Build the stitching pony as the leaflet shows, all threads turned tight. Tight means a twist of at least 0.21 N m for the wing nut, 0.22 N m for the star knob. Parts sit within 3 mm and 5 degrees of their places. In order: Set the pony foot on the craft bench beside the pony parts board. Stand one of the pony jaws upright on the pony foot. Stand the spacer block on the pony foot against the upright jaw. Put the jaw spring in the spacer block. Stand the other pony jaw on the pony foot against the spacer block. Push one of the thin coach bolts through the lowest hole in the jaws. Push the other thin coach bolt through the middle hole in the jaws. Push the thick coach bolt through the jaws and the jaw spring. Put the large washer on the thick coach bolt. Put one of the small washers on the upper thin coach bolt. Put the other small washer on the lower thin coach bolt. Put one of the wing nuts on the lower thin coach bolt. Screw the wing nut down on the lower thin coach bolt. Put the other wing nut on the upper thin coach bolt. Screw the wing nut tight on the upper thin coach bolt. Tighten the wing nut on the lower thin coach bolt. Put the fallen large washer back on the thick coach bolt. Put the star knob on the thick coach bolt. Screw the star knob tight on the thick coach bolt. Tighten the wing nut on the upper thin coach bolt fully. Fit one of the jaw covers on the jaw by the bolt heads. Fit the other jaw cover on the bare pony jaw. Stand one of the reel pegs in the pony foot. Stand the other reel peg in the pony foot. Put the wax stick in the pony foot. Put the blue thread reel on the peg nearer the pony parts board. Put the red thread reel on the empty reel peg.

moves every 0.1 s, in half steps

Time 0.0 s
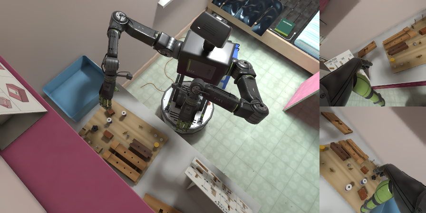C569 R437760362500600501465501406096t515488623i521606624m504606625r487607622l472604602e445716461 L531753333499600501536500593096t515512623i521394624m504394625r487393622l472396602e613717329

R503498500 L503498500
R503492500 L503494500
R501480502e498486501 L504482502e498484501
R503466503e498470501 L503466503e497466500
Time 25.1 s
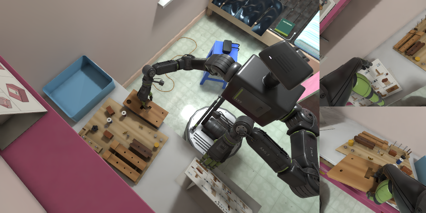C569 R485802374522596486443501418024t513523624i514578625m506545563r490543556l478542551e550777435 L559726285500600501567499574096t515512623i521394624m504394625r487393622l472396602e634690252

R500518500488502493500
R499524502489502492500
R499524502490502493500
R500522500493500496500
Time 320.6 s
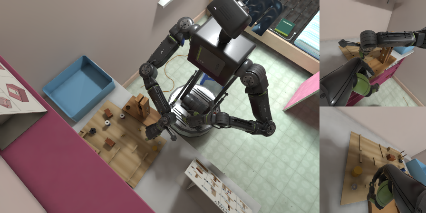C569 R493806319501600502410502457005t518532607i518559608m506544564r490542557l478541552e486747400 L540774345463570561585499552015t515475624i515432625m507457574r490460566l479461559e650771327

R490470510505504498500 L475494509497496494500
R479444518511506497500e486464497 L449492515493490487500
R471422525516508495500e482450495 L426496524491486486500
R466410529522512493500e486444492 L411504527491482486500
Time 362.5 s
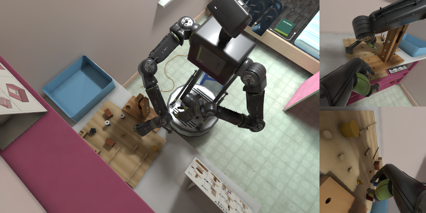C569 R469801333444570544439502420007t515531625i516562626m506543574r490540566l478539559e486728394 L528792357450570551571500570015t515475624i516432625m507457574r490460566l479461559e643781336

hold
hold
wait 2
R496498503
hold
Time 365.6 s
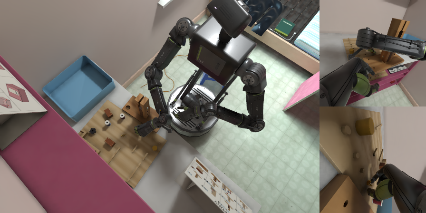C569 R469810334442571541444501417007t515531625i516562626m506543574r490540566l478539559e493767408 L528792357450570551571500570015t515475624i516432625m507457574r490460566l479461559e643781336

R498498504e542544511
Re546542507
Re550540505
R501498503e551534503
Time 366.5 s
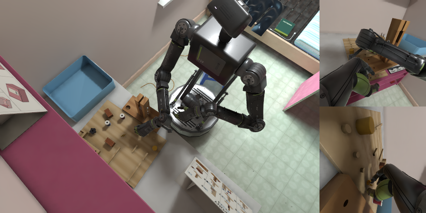C569 R469810334442570540444501417006t515531625i516562626m506543574r490540566l478539559e507778410 L528792357450570551571499570015t515475624i515432625m507457574r490460566l479461559e643781336

Ri501493500 Lt500518500i500482500
R501498503t500506500i501492500
Rt500505500i501494499
Rt500506499 Li500498500
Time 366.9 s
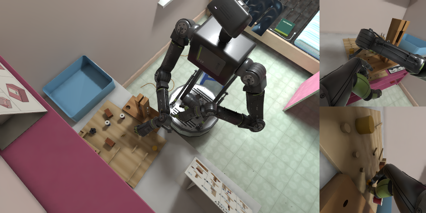C569 R469810334442570541443501418000t515538625i517554626m506543574r490540566l478539559e507778410 L528792357450570551571500570041t515492624i515415625m507457574r490460566l479461559e643781336

Rt500503499
Rt501507497i501492497m500500498r500500498l501500499
Rt501507497i501491497m500500497r500500497l501500497
R502490501t501508497i501491497m500500497
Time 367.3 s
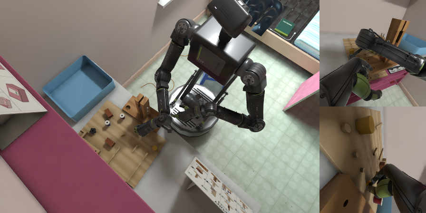C569 R469810334442570541443501418000t515539624i517552626m506543573r490540564l479539558e507778410 L528792357450570551571500570043t515493624i515414625m507457574r490460566l479461559e643781336

R503478499m500500497r500500497
R503460499498498499500m500500497r500500497l500500498
R502444501m500500497l500500498
R494458503493498492500m500500497r500500497l500500498
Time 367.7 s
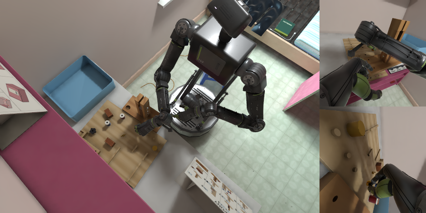C569 R470803333442571540444501417000t515539624i517552626m506543569r490540561l479539555e506777409 L528792357450570551571500570043t515493624i515414625m507457574r490460566l479461559e643781336

R487486507484496480500m500500497l500501498
R482510513478494474500
R482518515476492473500m500501498r500501498l500501498
R484520521476494473500e476518553
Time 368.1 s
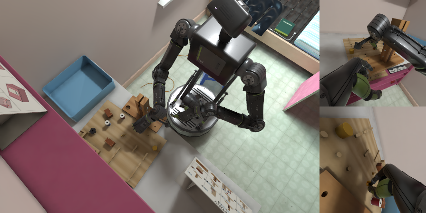C569 R467804334454585526448498415000t515539624i517552626m506544566r490540559l478540553e503780416 L528792357450570551571499570043t515493624i515414625m507457574r490460566l479461559e643781336

R488518526476494473500e466512559
R490516531476496473500m500500499r499502499e470512563 L481502501498498495500
R491514536477496471500 L454510500495498488500
R489514542475496470500 L426512498492496482500
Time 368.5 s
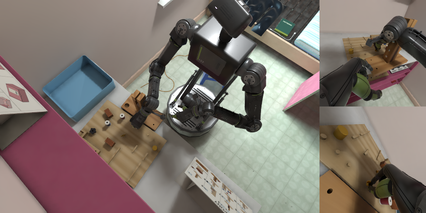C569 R467808339472595510449494414000t515539624i517552626m506544565r490542557l478541552e498783428 L524794356453573550571498571043t515493624i515414625m507457574r490460566l479461559e636783336

R489510544473498469500 L407512499489492478500
R495506547475498470500 L401512498488490480500
R500502550475498470500 L403514494490488485500
R504500550476500469500 L410520489492486493500
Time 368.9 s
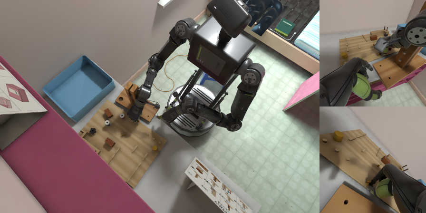C569 R466809348493599493448490415000t515539624i517552626m506544564r490542557l478541552e497787443 L503797355461582542565493575043t515493624i515414625m507457574r490460566l479461559e609786338

R506498551478500470500 L415528488493484501500e427498524
R509496550478500470500 L429532488494486506500e451500523
R510494549479500468500 L448530492494488511500e470506525
R511492547482500467500 L472520496495490509500
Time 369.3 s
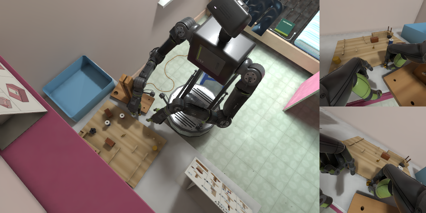C569 R469808358516596477446489417000t515539624i517552626m506544564r490542557l478541552e499788457 L487804353455583534558497582043t515493624i515414625m507457574r490460566l479461559e597786343

R507490545484500466500
R503488540484500466500
R491496541488502464500 L501500498
R472506539489500462500
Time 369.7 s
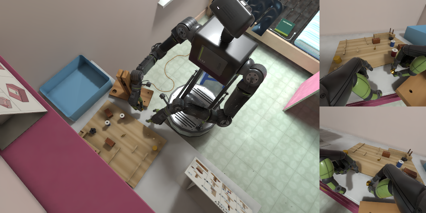C569 R473804365536587466443492418000t515539624i517552626m506544564r490542557l478541552e500788465 L488804352452582533556499583043t515493624i515414625m507457574r490460566l479461559e597786345

R454508534488498459500
R449508522489498462500
R462498507492498473500
R482492499495498484500t502508498 L506498497502500501500
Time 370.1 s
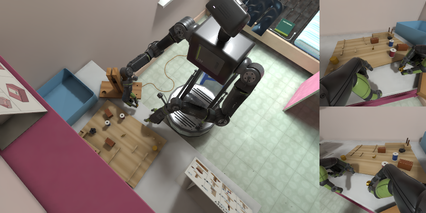C569 R464804370556572460442500418000t515539624i517552626m506544564r490542557l478541552e497786466 L485805353453582532556499583043t515493624i515414625m507457574r490460566l479461559e596786345

R498492499
hold
L502496501
hold
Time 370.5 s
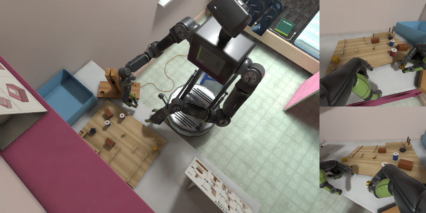C569 R464803370559570460443501418000t515539624i516552626m506544564r490542557l478541552e496786465 L486805353453582533556499583043t515493624i515414625m507457574r490460566l479461559e597787345

hold
R503498499
R505498498
hold
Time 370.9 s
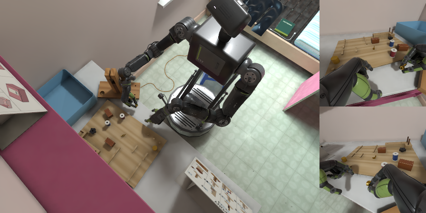C569 R464804370559570460443501418000t515539624i516552626m506544564r490542557l478541552e496786465 L486805353453582533556499583043t515493624i515414625m507457574r490460566l479461559e597786345

hold
R503498499
hold
R504498500 L502496496
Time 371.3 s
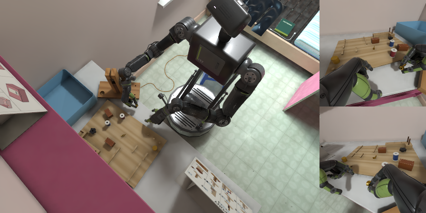C569 R464804369559570460443501418000t515539624i516552626m506544564r490542557l478541552e496786465 L486805353453582533556499583043t515493624i515414625m507457574r490460566l479461559e597786345

R512500507501502503500 L502488488497502496500
R518502512502506505500 L502484483
R521502516501508507500 L499488490
R521500512500506504500 L496494500498500499500
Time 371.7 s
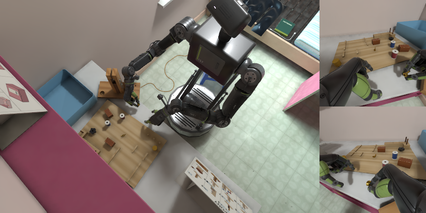C569 R467805372554573458439499420000t515539624i516552626m506544564r490542557l478541552e500787469 L486803350455583532556499583043t515493624i515414625m507457574r490460566l479461559e596785343

R518500505501504503500
R513498498
hold
R505498498
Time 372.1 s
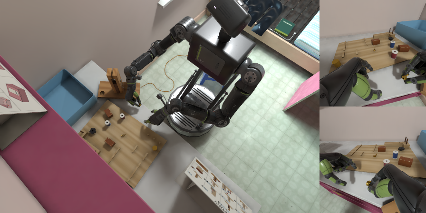C569 R469805372553573458438499421000t515539624i516552626m506544564r490542557l478541552e502788470 L485803351455583532556499583043t515493624i515414625m507457574r490460566l479461559e595785343

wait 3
R502498501
hold
hold
R520494509500502500500
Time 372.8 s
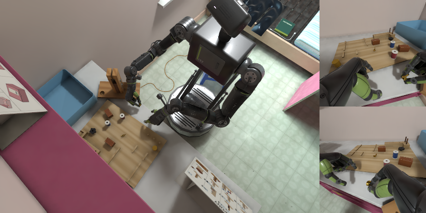C569 R469805372553573458438499421000t515539624i516552626m506544564r490542557l478541552e502788470 L485803351455583532556499583043t515493624i515414625m507457574r490460566l479461559e595785343

R537492516501502498500
R531494510
R516496500
R509498496 L502498501
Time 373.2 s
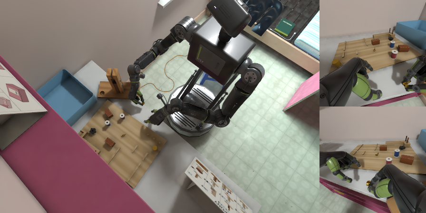C569 R475804374554573457438500422000t515539624i516552626m506544564r490542557l478541552e505789474 L485803351455583532556499583043t515493624i515414625m507457574r490460566l479461559e595785343

R507498495
R509498496
R509496496
R508498498
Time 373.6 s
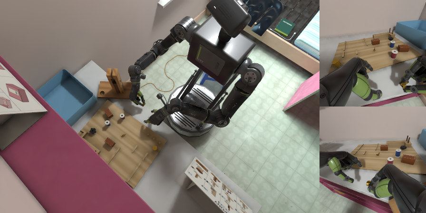C569 R476804373554573457438500422000t515539624i516552626m506544564r490542557l478541552e505789473 L485803351455583532556499583043t515493624i515414625m507457574r490460566l479461559e595785343

R506498497
L503498499
R503496499
hold
hold
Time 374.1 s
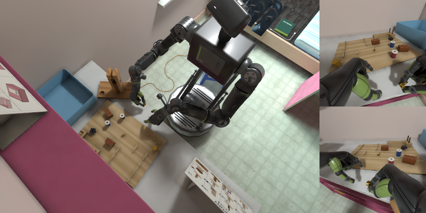C569 R477804372554573457438500422000t515539625i516552626m506544564r490542557l478541552e505789473 L485803351455583532556499583043t515493624i515414625m507457574r490460566l479461559e595785343

hold
R494498506
R487498511
R483498514
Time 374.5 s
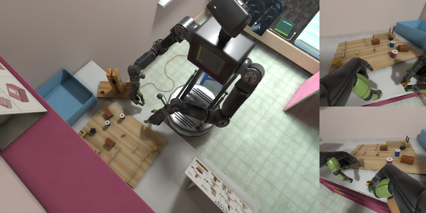C569 R474804374554573457438500422000t515539625i516552626m506544564r490542557l478541552e505789474 L485803351455583532556499583043t515493624i515414625m507457574r490460566l479461559e595785343

R486498513
R492498507
hold
R502496501
hold
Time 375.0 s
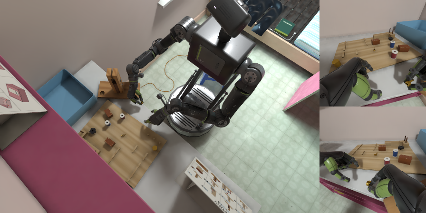C569 R472804375554573457438500422000t515539625i516552626m506544564r490542557l478541552e504788474 L485803351455583532556499583043t515493624i515414625m507457574r490460566l479461559e595785343

hold
hold
R494500511t503508498 L515500501502500501500
R486504522498500499500 L526502503503500504500
R483506527498498499500 L519500503
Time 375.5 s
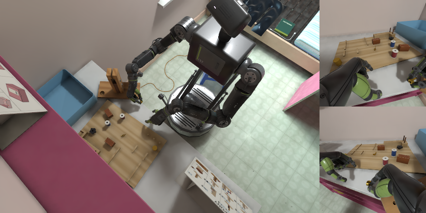C569 R471805377554572457438500422000t515539625i516552626m506544564r490542557l478541552e504787476 L488803351454583533556499583043t515493624i515414625m507457574r490460566l479461559e598786343

R484504525498498499500 L504500505
R489502517498498499500 L497498505
R498502508
R503500504
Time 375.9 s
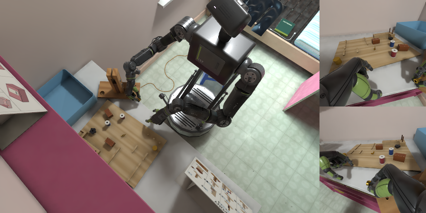C569 R468806381555571457439500421000t516539625i516552626m506544564r490542557l478541552e503786478 L488803352454582533556499583043t515493624i515414625m507457574r490460566l479461559e598786343

hold
hold
hold
R485502515496502507500
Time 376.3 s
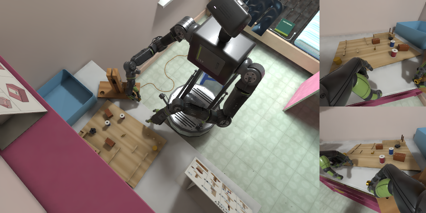C569 R468806382555572457439499421000t516539625i516552626m506544564r490542557l478541552e503786478 L488803352454582533556499583043t515493624i515414625m507457574r490460566l479461559e598786343

R473506528492502511500
R482506520
R500502504
R507500495t499508497
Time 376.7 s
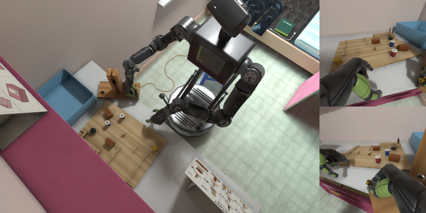C569 R464807385551572454438494422000t517539625i516552626m506544564r490542557l478541552e505786480 L488803352454582533556499583043t515493624i515414625m507457574r490460566l479461559e598786343

R510500494
R510500494
R510500494
R509498496t500505498i501494498m500500501r500500501
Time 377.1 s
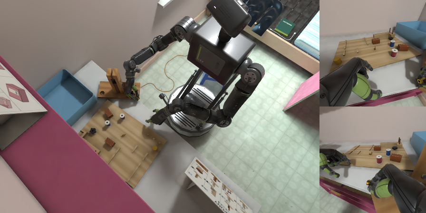C569 R466807384551572454438494422000t516539624i516553626m506544564r490542557l478541552e505787480 L488803352454582533556499583043t515493624i515414625m507457574r490460566l479461559e598786343

R508498498l501500501
R505498498499500502500m500500502r500499502
R504496497
hold
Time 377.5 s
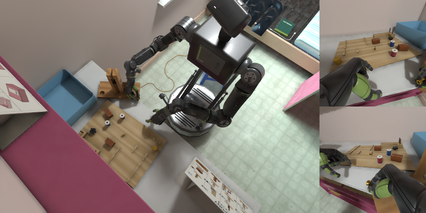C569 R466807383551573454438493422000t515538624i516552626m506544566r490541559l479541553e506787480 L488803352454582533556499583043t515493624i515414625m507457574r490460566l479461559e598786343

Rt501507498
Ri501494498
hold
R501498503i501493498
R494498506r500500499
R487496511t501507498m500500499
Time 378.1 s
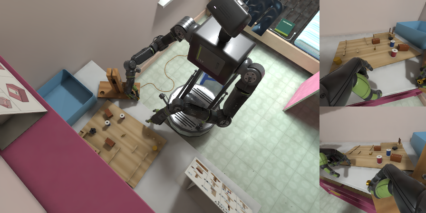C569 R465807384551573454438493421000t516538625i516552626m506544566r490541559l479541553e505787480 L488803352454582533556499583043t515493624i515414625m507457574r490460566l479461559e598786343

R483496514r500501499
R481498514t499509497
R488498509t498509497m500500499l500500499
hold
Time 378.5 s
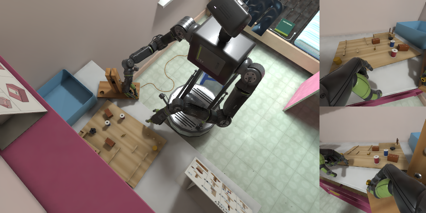C569 R462807386551573454438493422000t517538625i517552626m506544565r490542558l479541553e504786481 L488803352454582533556499583043t515493624i515414625m507457574r490460566l479461559e598786343

Ri501493497
Rr500500499
hold
Rt498508498
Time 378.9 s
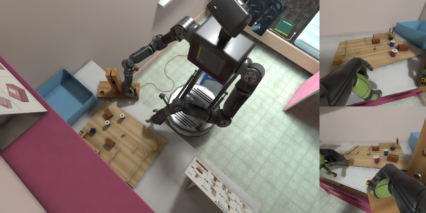C569 R462807386551573454438493422000t517538624i517552625m506544565r490542558l478541552e504786481 L488803352454582533556499583043t515493624i515414625m507457574r490460566l479461559e598786343

R498500504 L503498495
R493502517502500501500 L506494481502502501500
R486502529 L508490473503502504500
R483504534 L501492482
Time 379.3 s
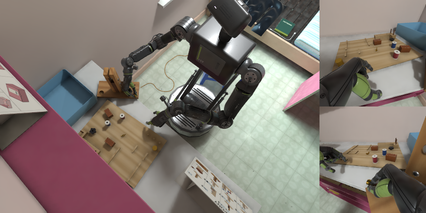C569 R461807390550573454438493421000t517540625i516553626m506544565r490542557l478541552e504785482 L489802348453581534557499582043t515493624i515414625m507457574r490460566l479461559e599785341

R485506535 L497494494
R492506527 L496496500
R498506517t496506498i501491497l500501500 L499498502
hold
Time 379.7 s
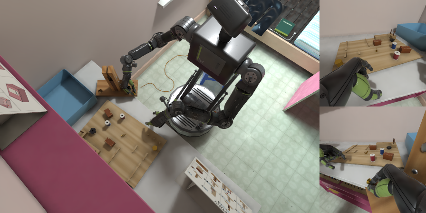C569 R459807394550573454438493421000t518541624i516554626m506544565r490542557l478541552e504784485 L488802347453581534557499582043t515493624i515414625m507457574r490460566l479461559e599785341

hold
hold
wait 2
Rt495504498i502489496
hold
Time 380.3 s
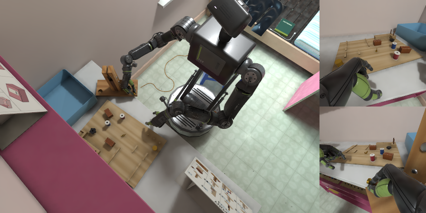C569 R459807394550573454438493422000t518541624i516554626m506544565r490542557l478542552e504784485 L488802347453581534557499582043t515493624i515414625m507457574r490460566l479461559e599785341

hold
hold
R478508495504502493500
R459510487507504488500
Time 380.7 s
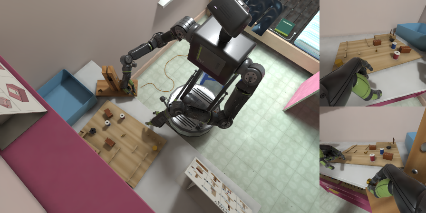C569 R458807393551573454438494422000t517540624i516553626m506544565r490542557l478542552e503784484 L488802348453581534557499582043t515493624i515414625m507457574r490460566l479461559e599785341

R468512487504502489500t499507498i501491497 L498500499
R491514491
R501514494
R504512493
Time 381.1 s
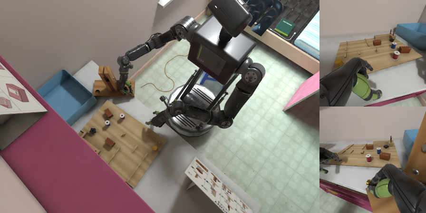C569 R454807392552573455436498423000t517539624i516553626m506544565r490542557l478542552e500783482 L488802348453581534557499582043t515493624i515414625m507457574r490460566l479461559e599785341

R507512492 L498500499
R509512491
R510512490
R510512490
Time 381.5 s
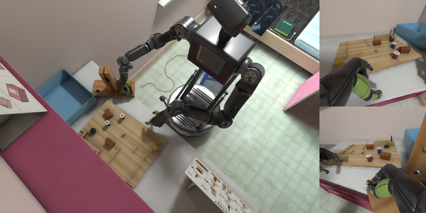C569 R455807391553572455436498423000t518538625i517552625m506544565r490542557l478542552e499783481 L487802348453581534557499582043t515493624i515414625m507457574r490460566l479461559e598785341

R512512491
hold
hold
hold
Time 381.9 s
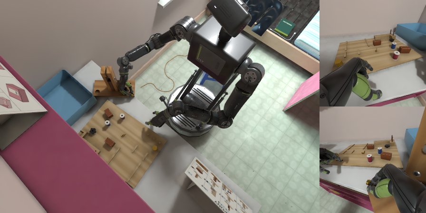C569 R455807391553571455436499423000t518538625i517552625m506544565r490542557l478542552e499783481 L488802348453581534557499582043t515493624i515414625m507457574r490460566l479461559e599785341

hold
R500510500
R493510505
R487510511
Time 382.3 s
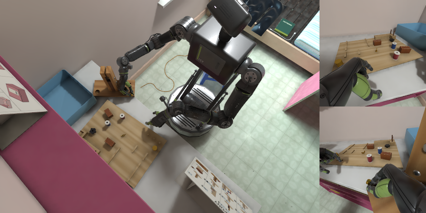C569 R455808391554571455437499422000t520538625i517552625m506544565r490542557l478542552e499783481 L488802348453581534557499582043t515493624i515414625m507457574r490460566l479461559e599785341

R483508514
R484506512
Rt493508497
hold
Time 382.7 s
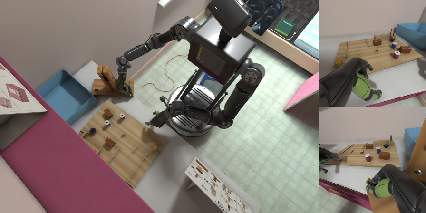C569 R453808392554572455437499422000t521539625i517552625m506544565r490542557l478542552e498782481 L488802347453581534557499582043t515493624i515414625m507457574r490460566l479461559e599785341

hold
R503502504
R509498505
R511496504
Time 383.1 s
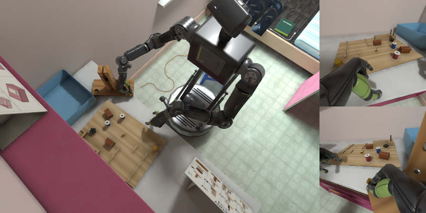C569 R453808393554571455437499423000t519540624i516553626m506544565r490542557l478542552e499782482 L487802348453581534557499582043t515493624i515414625m507457574r490460566l479461559e598785341

R517492502t494506498
R522486501
R525478500t498504499
R526474498t500505498
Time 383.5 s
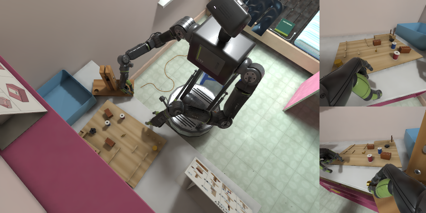C569 R457805393554571455437499423000t515539624i516553626m506544565r490542557l478542552e500782484 L487802348453581534557499582043t515493624i515414625m507457574r490460566l479461559e598785341

R528468499t501506498
R527458501t501507498r500500501e506498510
R525450500
R523450499i502491497
